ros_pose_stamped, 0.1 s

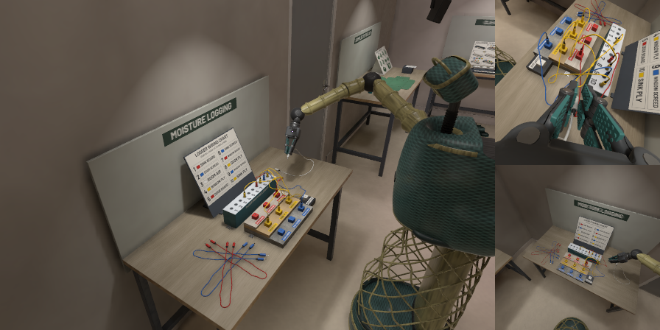R 785 -189 238, 3 63 -78, 100 -2 2, 11. Base. Camera 300 1427 1166, 37 -77 -52, -91 -40 -5
pose: {position: {x: 0.7848, y: -0.1888, z: 0.2377}, orientation: {x: -0.671, y: -0.663, z: -0.244, w: 0.225}}
gripper: {position: 0.0115}
base: {forward: 0.0000, left: 0.0000, turn_left: 0.000}

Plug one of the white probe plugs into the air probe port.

pose: {position: {x: 0.7493, y: -0.1504, z: 0.2382}, orientation: {x: -0.629, y: -0.736, z: -0.168, w: 0.184}}
gripper: {position: 0.0003}
